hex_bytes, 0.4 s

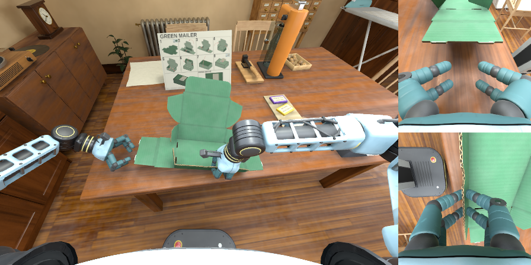R 70 487 221, -19 98 11, 2 -11 99, 0, tips 19 -5 129, 19 8 129, -19 8 127, -19 -4 127. L -267 521 292, 82 58 2, 2 0 -100, 39, tips 19 28 112, 19 -28 112, -19 -28 112, -19 27 112. Base. Head 0 52. Camera 557, 0 79 62, 100 0 0

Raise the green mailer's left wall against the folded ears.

80D7FA82B7FF7A37F7FFF8008008008008008008008008008008008008BB8039B47E780080DA3180080780F800800800800800800800800800800800800800800
